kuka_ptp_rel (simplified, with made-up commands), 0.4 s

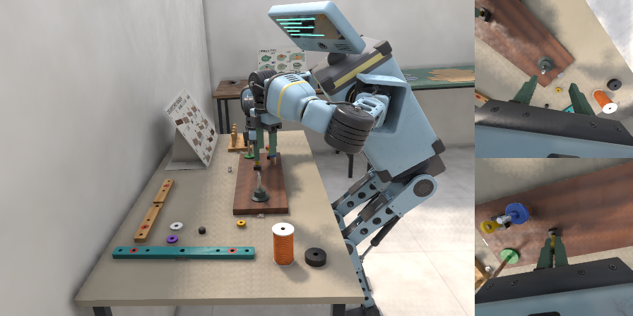R joints 119 0 -91 87 -92 89 -93, 451 81 77, -1 0 -100, 0 100 0, 6. L joints 130 70 -79 122 103 -105 84, 414 332 212, 0 1 -100, -51 86 0, 62. Torso joints 341. Base. Camera 420 1377 617, 8 -92 -38, -100 -5 -7

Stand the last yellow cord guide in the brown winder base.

R: PTP_REL {A1 -0.69, A2 -0.01, A3 -0.61, A4 -0.10, A5 -0.66, A6 -0.65, A7 -0.05}
R: GRIP(0.0)
